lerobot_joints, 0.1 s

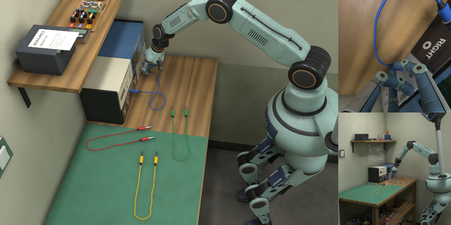R joints 37 54 76 27 27 -43, 545 -392 40, 34 -9 -94, 90 -25 35, 18, tips 0 28 102, 11 0 143, -11 0 143. Torso joints 278. Base. Camera 537 906 1211, -4 -66 -75, -100 9 -2
{"j1.pos": 37.1, "j2.pos": 53.8, "j3.pos": 76.1, "j4.pos": 26.8, "j5.pos": 27.3, "j6.pos": -42.8, "grip.pos": 12, "thumb_x.pos": 0.0, "thumb_y.pos": 28.4, "thumb_z.pos": 101.9, "index_x.pos": 11.3, "index_y.pos": 0.4, "index_z.pos": 143.4, "middle_x.pos": -10.9, "middle_y.pos": 0.4, "middle_z.pos": 143.3, "t1.pos": 278.0, "forward.pos": 0.0, "left.pos": 0.0, "turn_left.pos": 0.0}

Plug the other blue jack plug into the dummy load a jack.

{"j1.pos": 36.9, "j2.pos": 54.3, "j3.pos": 74.8, "j4.pos": 26.2, "j5.pos": 27.8, "j6.pos": -42.0, "grip.pos": 2, "thumb_x.pos": 0.0, "thumb_y.pos": 28.4, "thumb_z.pos": 101.8, "index_x.pos": -6.8, "index_y.pos": -1.7, "index_z.pos": 133.5, "middle_x.pos": 6.6, "middle_y.pos": -2.5, "middle_z.pos": 134.1, "t1.pos": 278.1, "forward.pos": 0.0, "left.pos": 0.0, "turn_left.pos": 0.0}
